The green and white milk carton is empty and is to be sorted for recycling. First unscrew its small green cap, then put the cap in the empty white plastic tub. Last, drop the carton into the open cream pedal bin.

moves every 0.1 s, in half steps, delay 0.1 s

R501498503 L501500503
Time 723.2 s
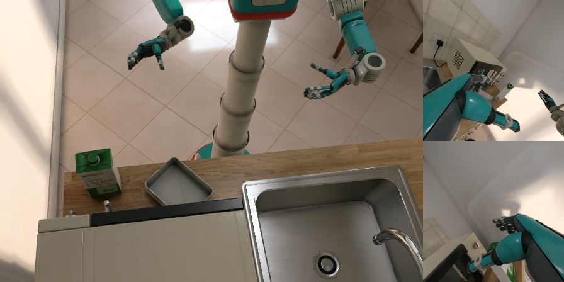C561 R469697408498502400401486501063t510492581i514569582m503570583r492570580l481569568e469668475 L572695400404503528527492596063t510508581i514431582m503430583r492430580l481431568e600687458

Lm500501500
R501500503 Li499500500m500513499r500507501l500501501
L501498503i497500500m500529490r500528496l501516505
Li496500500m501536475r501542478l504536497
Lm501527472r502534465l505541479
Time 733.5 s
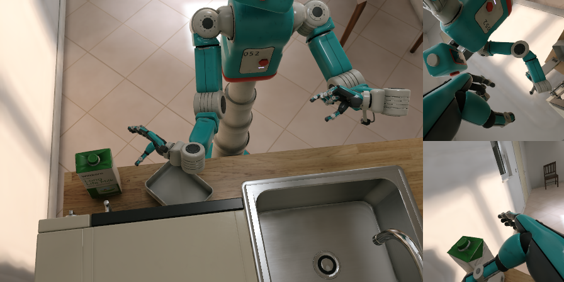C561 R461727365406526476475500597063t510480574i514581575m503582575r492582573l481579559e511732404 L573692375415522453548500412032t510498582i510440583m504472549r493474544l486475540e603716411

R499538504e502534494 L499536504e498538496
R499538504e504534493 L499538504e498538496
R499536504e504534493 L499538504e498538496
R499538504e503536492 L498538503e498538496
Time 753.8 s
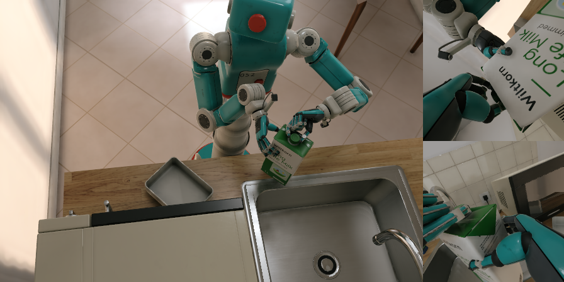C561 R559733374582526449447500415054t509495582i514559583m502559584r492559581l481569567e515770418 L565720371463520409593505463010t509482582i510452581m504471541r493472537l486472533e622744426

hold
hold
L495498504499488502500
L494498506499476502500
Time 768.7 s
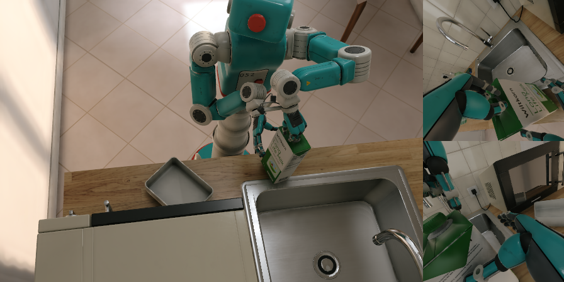C561 R558748382575529440437503423063t510480575i514581575m503581576r492582573l481579560e509776428 L563730378501600505448496585013t510486583i510455584m504471549r494474544l486474539e602696415

R495498511496510502500 L501482503500526500500
R496498514496512502500 L501488503500532500500
R498498513497514501500 L502494504500536500500
R503500514499516502500 L503496502500538500500
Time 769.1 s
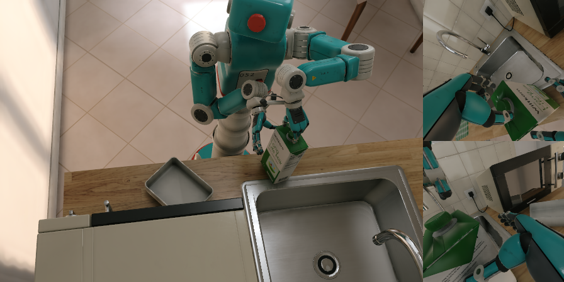C561 R557748383570528435432501427063t510480574i514582575m503582576r492582573l481579559e511777429 L564727379502600505463496593029t510496582i510442583m504471549r494474544l486474539e604696417

R506500516502520501500e529496500 L503498502498538499500
R509500515503522502500e530490486 L502498504500536500500
R511498517503522502500e530486479 L502498504500536500500
R511498517503522502500e530484479 L503498502500538500500
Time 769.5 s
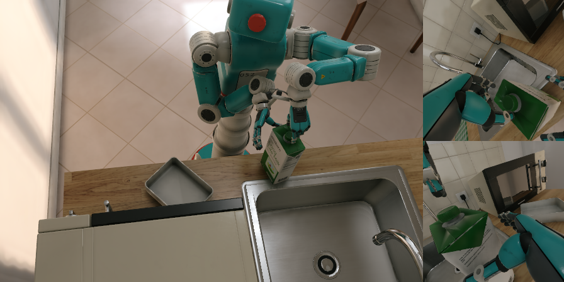C561 R558748386561530426423500437063t510480574i514582575m503582576r492582573l481579559e516776429 L564726379503600504489496599030t510496582i510442583m504471549r494474544l486474539e609699418

R507500514503520502500e526486481 L501498503500532500500
R505500510502514501500e519488486 L501498503500524500500
R503498507502508501500e511494490 L498498503500516500500
hold
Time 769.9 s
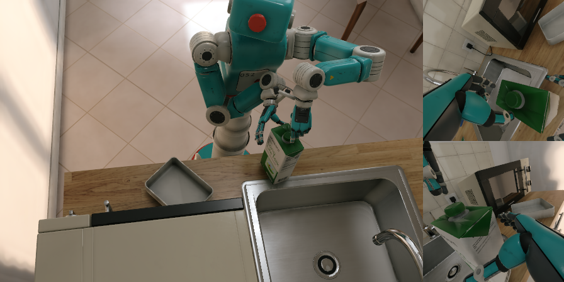C561 R560748388549532419415500448063t510480574i514582575m503582576r492582573l481579559e521773425 L565726379504600503512496599030t510496582i510442583m504471549r494474544l486474539e613701419

hold
R497500501498504499500
R501500498496508499500e504494491
R503500495494512498500
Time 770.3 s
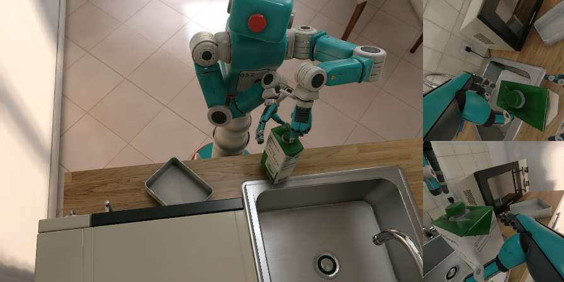C561 R560748388547532418413500450063t510480574i514582575m503582576r492582573l481579559e522773425 L565726379504600503515496599030t510496582i510442583m504471549r494474544l486474539e613701419

R504498493495514497500
R505498492495514497500
R504498491495512497500
R502498489495508497500
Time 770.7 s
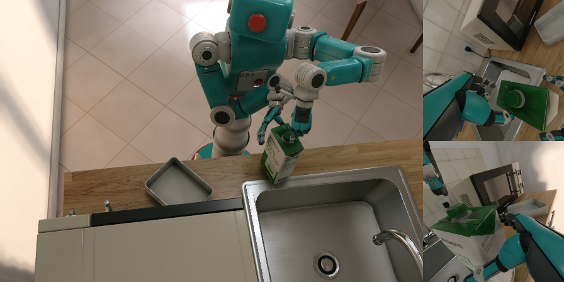C561 R561748386540528413409500458063t510480574i514582575m503582576r492582573l481579559e525771424 L565726379504600503515496599030t510496582i510442583m504471549r494474544l486474539e613701419

R501496491497506498500
R499496497498504499500
R497498501
hold
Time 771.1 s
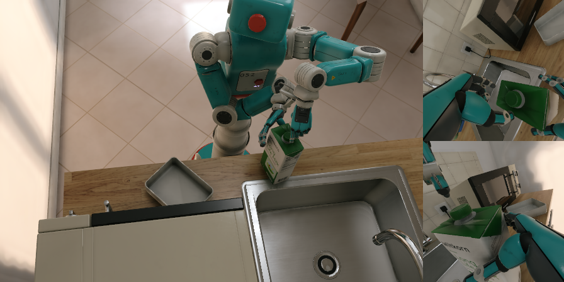C561 R562747384536526410407500463063t510480574i514582575m503582576r492582573l481579559e526770423 L565726379504600503515496599030t510496582i510442583m504471549r494474544l486474539e613701419

Rt500503502i500493504m500495503r500494504l500496504
Rt500505503
Ri500494504m500495503r500494504l500496504
Rt500503502i500495503m500495503r500494503l500496503
Ri500495503m500495503r500494503l501491506
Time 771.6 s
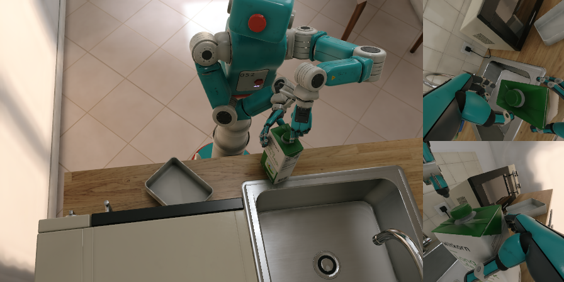C561 R562747384536526410407500463063t510484576i514575579m503577579r492577577l481575563e526770423 L565726379504600503515496599030t510496582i510442583m504471549r494474544l486474539e613701419

Rt500502501i500494503m500495503r500494502
Rt500503501i500494502m500495502r500495501l500495503
Rt500504502i500495501m500495501r500495501l500498501
Rt500504503i500496501m500495501r500494500
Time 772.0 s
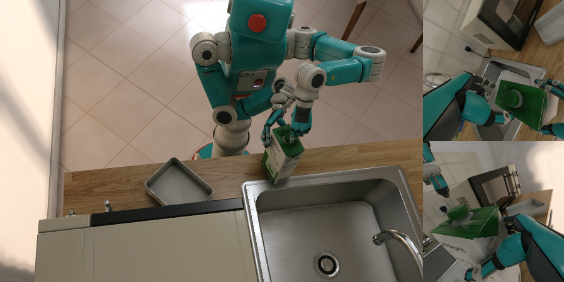C561 R562747384536526410407500463063t510486578i514569582m503571582r492569580l482567569e526770423 L565726379504600503515496599030t510496582i510442583m504471549r494474544l486474539e613701419

Ri500494500m500494500r500495500
Rt500505502i500494500m500495500r500495500
Rt500501500i500501500m500495500r500495500
Ri500502500m500495500r500495500
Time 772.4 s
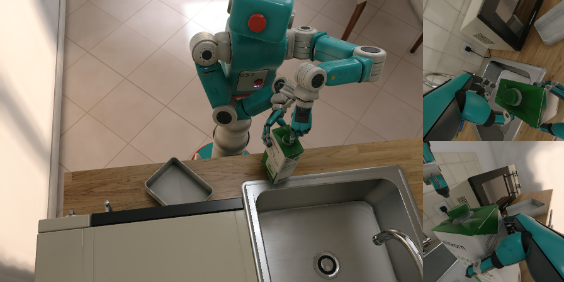C561 R562747384536526410407500463063t510489580i514563582m503564582r492563580l482566569e526770423 L565726379504600503515496599030t510496582i510442583m504471549r494474544l486474539e613701419

Rm500495500r499500500l500504498
Rt500502501i500498500m499500500r499500500
Rt500511503i500494501m500499500r500499500
Rt501520503i500490501m500496500r500497500l500499500
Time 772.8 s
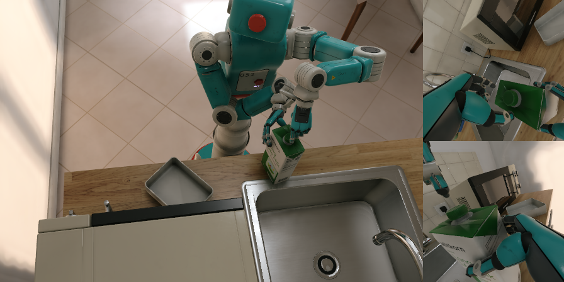C561 R562747384536526410407500463063t509489580i514565583m503562583r492561580l481569567e526770423 L565726379504600503515496599030t510496582i510442583m504471549r494474544l486474539e613701419

Rt501524503i500488501m500493500r500496500l500498501
Rt501523502i500486500m500490499r500497500l500499500
Ri500485499m500489499r500497500l500502499
Rt500519501r500497500
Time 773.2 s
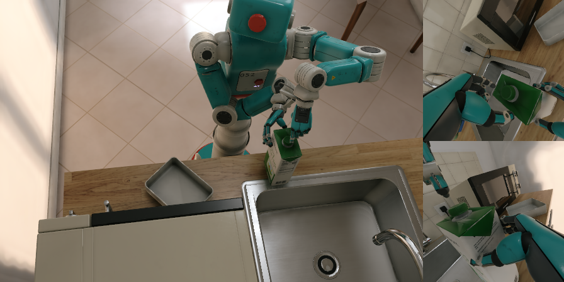C561 R562747384536526410407500463051t510499583i514561583m503560583r492558580l482568568e526770423 L565726379504600503515496599030t510496582i510442583m504471549r494474544l486474539e613701419

Rm500492499r500497500
Rt500522500i499489499r500497500
Rm500494499r500497500l500499501
hold
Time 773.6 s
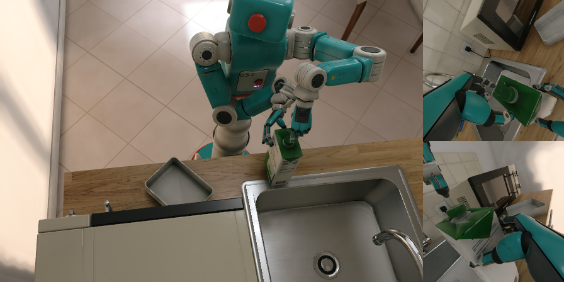C561 R562747384536526410407500463050t509498583i514558583m503558583r492555580l481570567e526770423 L565726379504600503515496599030t510496582i510442583m504471549r494474544l486474539e613701419

hold
L497508498496500502500t500501500i500499500
Ri500488500m500493499l500499501 L495518492495500504500
L495526492
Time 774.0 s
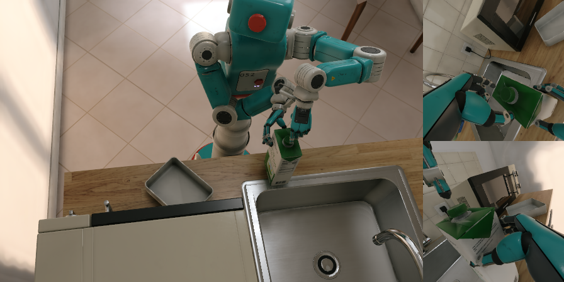C561 R562747384536526410407500463050t509498583i513559583m502558583r491555580l481569567e526770423 L565727378503600502515498599030t510497582i510442583m504471549r494474544l486474539e614702419

L496526495497500501500
L497520501497500501500
L499512502t500496500i500504500
L499506502
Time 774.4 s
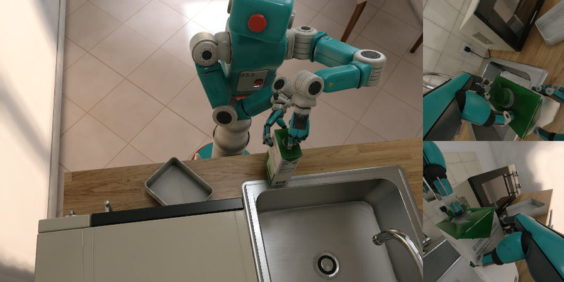C561 R562747384536526410407500463050t509498583i514559583m502558583r491555580l481568568e526770423 L565732377502600500515500599031t510497582i510442583m504471549r494474544l486474539e614705419

Lt500496500i500504500
Rt500521500l500499501 L496500502t500496500i500504500
Lt500496500i500505500
Lt500496500
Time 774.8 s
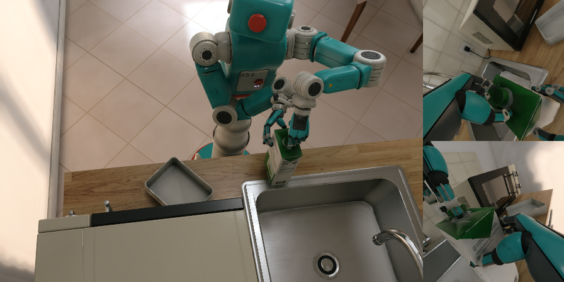C561 R562747384536526410407500463050t509498583i514559583m502558583r491555580l481568568e526770423 L565733377502600500515500599023t510492582i510447583m504471549r494474544l486474539e615705418

Lt500496500i500506500
Lt500496500i500506500
Lt500495500i500506500
Lt500495500
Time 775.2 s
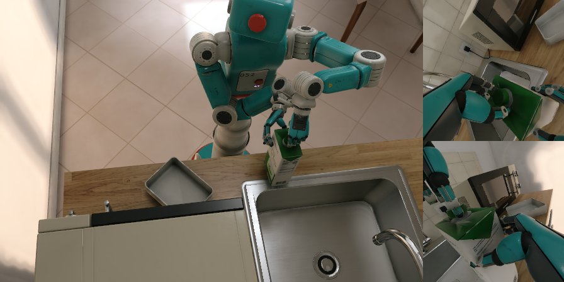C561 R562747384536526410407500463050t509498583i514558583m502558583r491555580l481567568e526770423 L565733377502600500515500599016t510488582i510453583m504471549r494474544l486474539e615705418

Lt500497499i500505499
Lt500492498i501511497m500500498r500500499l500500499
Lt501486497i502516495r500500498l500500498
Lt501485496m500500498
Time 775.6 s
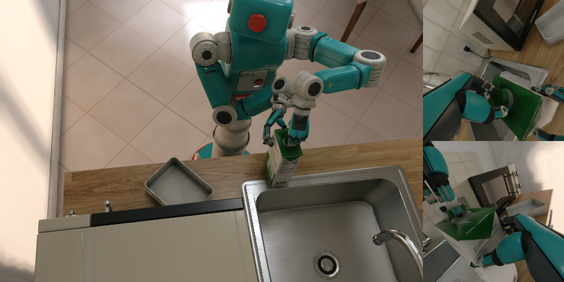C561 R562747384536526410407500463050t508498582i514558583m502558583r491555580l481567568e526770423 L565733377502600500515500599014t510487582i509455583m504471548r494474543l486474539e615705418

Rt501520501l500499500 L498498503500496500500t502484496i503516495m500500498r500500498l501500498
L498498503500476500500t501484496m500500498r500500498
Rt502520501l500502499 L498500503500454500500m500500498l501500498e477480492
Rl500504498 L496500502500434500500m500500498r500500498
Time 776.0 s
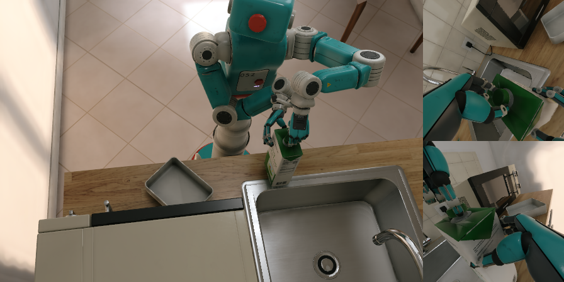C561 R562747384536526410407500463051t508497582i514558583m502558583r491555580l481566569e526770423 L565733377502600500504500600013t510486582i511455583m504471546r494474541l486474537e614704418

L496498502498420499500
Rl501500500 L496496502498420499500
L498496503498428499500t503485496m500500498r500500498l500500499
L499494502498442499500e459480493
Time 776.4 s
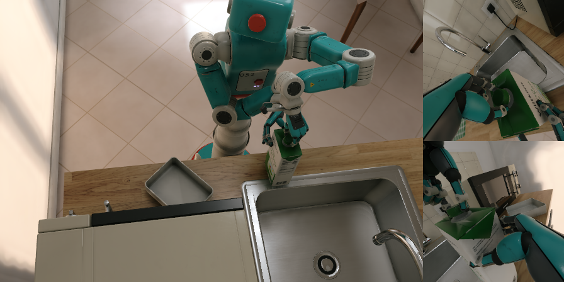C561 R562747384536526410407500463051t509497583i514558583m502558583r491554580l482569567e526770423 L565732377501600501452500588013t509486582i511455583m504471544r494474539l487474535e605699415

L498492503498460499500e468476501
L498488503498478499500e480478506
L498484503m500499499r500499500l500499499e490484508
L499480502e495486508
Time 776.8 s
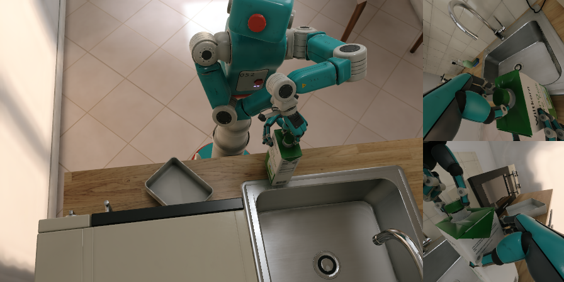C561 R562747384536526410407500463051t510497583i514558583m502558583r491554580l482569567e526770423 L565731377502600500431501572013t511486582i511455583m504471543r494474538l486474535e598695415

Rt499521500l500499501 L499480502e495488508
L498486503e497492505
hold
hold
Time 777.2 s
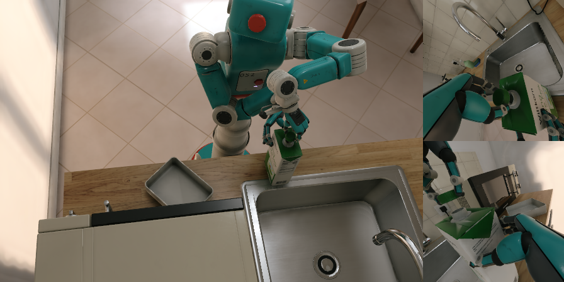C561 R562747384536526410407500463050t509498582i514558583m502558583r491554580l482568568e526770423 L565727377502600500431501573014t511486582i511455583m504470542r494473538l486473534e597692416

hold
R493488500500502500500 L497478501497506501500
R483476496500506500500 L496456499494512501500
R467462488500512500500e505492489 L492440497492520502500
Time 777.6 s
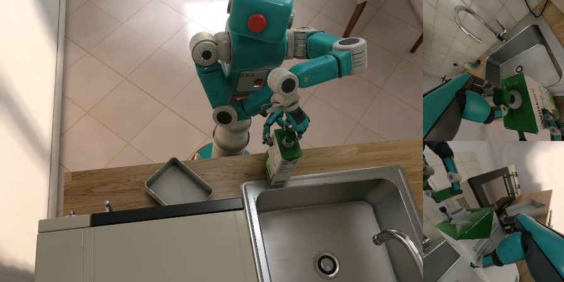C561 R561746384535526410407500464050t509498582i514558583m502558583r491555580l482568568e526770423 L565725377502600499433502574014t511486582i511455583m504470542r494473538l486473534e598692417

R448452480500516500500e503492488 L490436493489524502500
R427450469497520501500e492492480 L488450490487526501500
R411456464497524501500 L487470487487526501500
R400460459500528500500t501520501m501493500l500499501 L484484485487526501500
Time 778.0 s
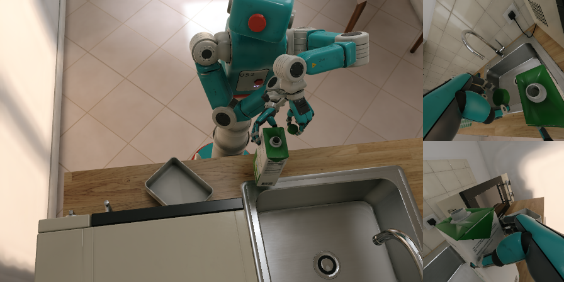C561 R549737378524526406403500475050t509498582i514558583m502558583r491555580l482568568e527768420 L563714374500600491447508584014t511486582i511455583m504470542r494473538l486473534e598689420

R395462460500528500500 L483490486489526502500
R390466464500530500500 L482492488489524502500
R387470472500532500500 L482494488488524504500
R384474479498536499500e464492481 L480494490486524503500
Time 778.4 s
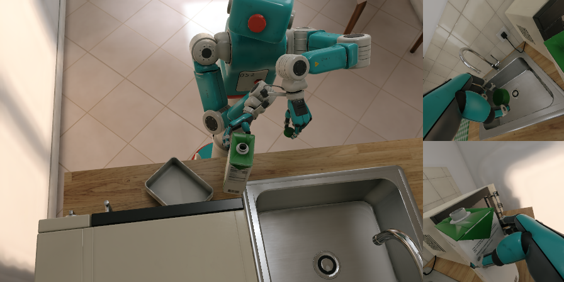C561 R527730369504526404400500496051t509497582i514558583m503558583r491554580l482567569e520766413 L559712371496598483463514592014t511486582i511455583m504470542r494473538l486473534e600690420

R380478486497540501500e469496489 L481496492487524501500
R378482492499540502500 L479498496489526502500
R376484495500542500500 L476498496489526502500
R377484498500542500500 L476498496489524502500
